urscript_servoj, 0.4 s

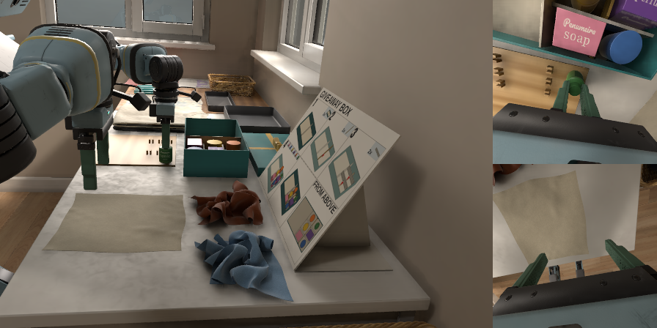R joints 139 43 -82 125 108 -98 84, 402 -158 150, 0 0 -100, 0 -100 0, 110. L joints 134 54 -95 109 95 -90 55, 507 268 65, 0 0 -100, 1 -100 0, 21. Torso joints 265. Base. Camera 552 -887 444, 15 92 -35, 99 -14 7
servoj([2.4234, 0.7492, -1.4288, 2.1869, 1.8824, -1.7118, 1.4727]) # right
rq_move(0) # right
servoj([2.3418, 0.9399, -1.6631, 1.9027, 1.6629, -1.5657, 0.9674]) # left
rq_move(206) # left
set_torso([0.265])
set_base([0.000, 0.000, 0.0000])

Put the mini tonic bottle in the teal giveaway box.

servoj([2.4311, 0.7494, -1.4256, 2.1861, 1.8895, -1.7149, 1.4734]) # right
servoj([2.3917, 0.9376, -1.6850, 1.9007, 1.6945, -1.5724, 0.9656]) # left
rq_move(215) # left
set_torso([0.262])
